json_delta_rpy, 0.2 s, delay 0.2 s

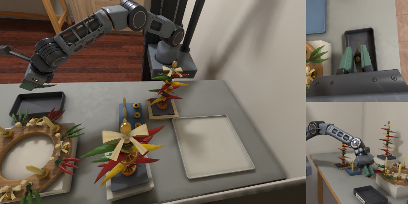R 416 -645 948, 10 -71 -70, -99 -13 0, 18. Base. Camera 854 -262 1392, -59 18 -78, 13 98 13

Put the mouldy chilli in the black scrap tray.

{"arm": {"position": {"x": -0.1, "y": -0.9, "z": -0.5}, "grip": 0.16}}
